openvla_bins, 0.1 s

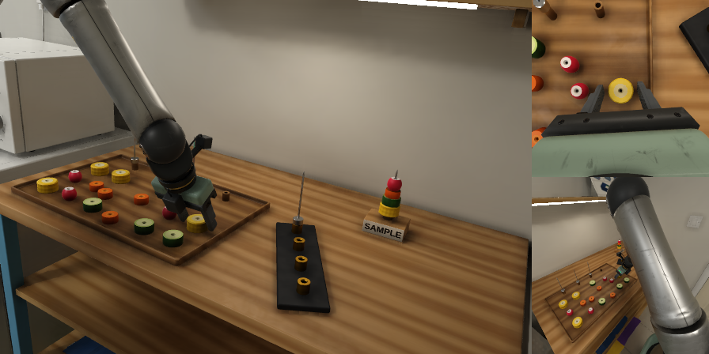R -141 87 928, 15 66 73, 89 23 -40, 60. Base. Camera 454, 8 -93 -36

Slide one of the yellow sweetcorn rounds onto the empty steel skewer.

128 129 128 128 128 128 47 128 128 128
